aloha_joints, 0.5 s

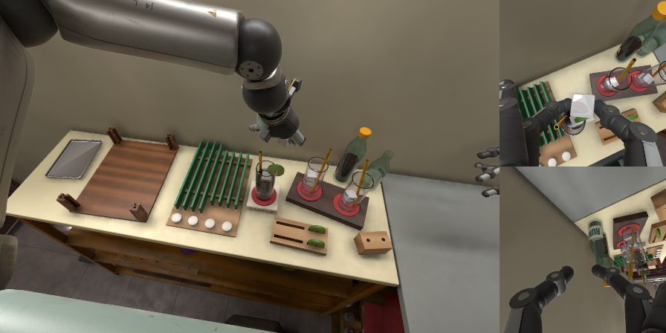R joints 106 67 -129 56 -45 58 -52, 603 -537 241, 35 60 -72, -87 50 -1, 23, tips 0 -21 145, 23 102 129, 0 20 147, -23 101 130. L joints 111 19 -107 109 -61 -12 -121, 574 -18 286, 45 -21 -87, -49 -87 -5, 23, tips 0 22 144, 23 -89 140, 0 -20 146, -23 -89 140. Torso joints 862. Base. Head 8 52. Camera 130 8 722, 61 9 -79, 14 -99 0
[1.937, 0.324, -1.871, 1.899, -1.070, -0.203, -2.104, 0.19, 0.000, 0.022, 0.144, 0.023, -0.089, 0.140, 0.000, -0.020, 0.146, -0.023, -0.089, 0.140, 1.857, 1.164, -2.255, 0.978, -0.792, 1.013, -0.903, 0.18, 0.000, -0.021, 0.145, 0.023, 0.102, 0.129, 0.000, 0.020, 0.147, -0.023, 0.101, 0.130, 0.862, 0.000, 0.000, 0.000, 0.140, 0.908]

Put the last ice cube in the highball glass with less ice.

[1.891, 0.001, -1.844, 1.614, -0.953, -0.109, -2.298, 0.07, 0.000, 0.012, 0.141, 0.023, -0.090, 0.139, 0.000, -0.005, 0.141, -0.023, -0.090, 0.139, 1.860, 1.164, -2.256, 0.981, -0.795, 1.011, -0.903, 0.19, 0.000, -0.022, 0.145, 0.023, 0.102, 0.129, 0.000, 0.021, 0.147, -0.023, 0.103, 0.129, 0.862, 0.000, 0.000, 0.000, 0.143, 0.907]
